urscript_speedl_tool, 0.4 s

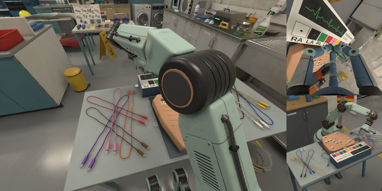R 64 319 515, 63 73 25, 68 -68 29, 10, tips 0 -18 147, 12 1 146, -10 0 145. Base. Head -13 46. Camera 484, 0 72 70, 100 0 0

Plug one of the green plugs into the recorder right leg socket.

speedl(in_tool([0.018, -0.052, -0.045, -0.19, 0.16, -0.15]), a=5)
rq_move(255)
set_thumb([0.000, 0.000, 0.000])
set_index([0.000, 0.000, 0.000])
set_middle([0.000, 0.000, 0.000])
set_base([0.000, 0.000, 0.000])
set_head([0.00, 0.00])
